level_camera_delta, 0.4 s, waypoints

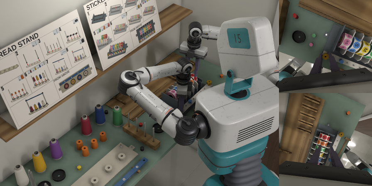R 242 1252 1582, 0 100 0, 88 0 -48, 36. L 178 1330 1407, 0 100 0, 17 0 98, 26. Base. Camera 1382, -1 66 75, 100 2 0

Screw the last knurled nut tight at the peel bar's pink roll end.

R500500500 L500500499500601500474 B500500500
